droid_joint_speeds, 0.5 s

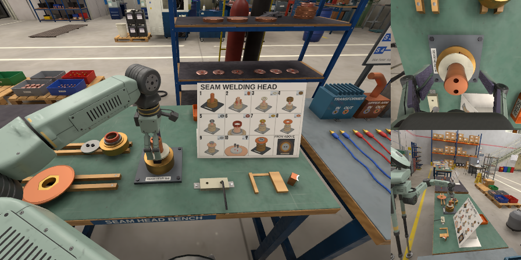R joints -70 104 79 109 74 96 50, 671 108 111, 0 1 -100, 100 -2 0, 98. Torso joints 618. Base. Head -4 40. Camera 241 -5 537, 76 -5 -64, -6 -100 0

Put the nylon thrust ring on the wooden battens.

[0.00, -0.04, 0.05, 0.03, 0.04, -0.04, -0.01, 0.57, 0.000, 0.000, 0.000, 0.000, 0.00, 0.00]
